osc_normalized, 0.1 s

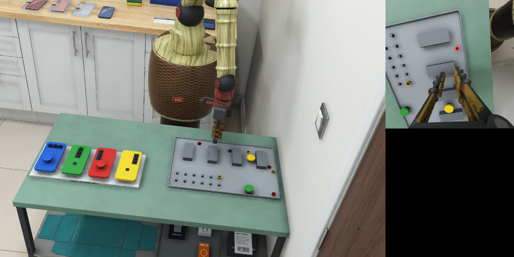R 452 212 86, 1 -1 -100, -100 7 -1, 25. Base. Camera 1853 208 1220, -78 -6 -62, -14 99 9

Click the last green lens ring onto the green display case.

[-0.033, 0.116, -0.037, -0.003, 0.003, 0.058, 0.62, 0.000, 0.000, 0.000]
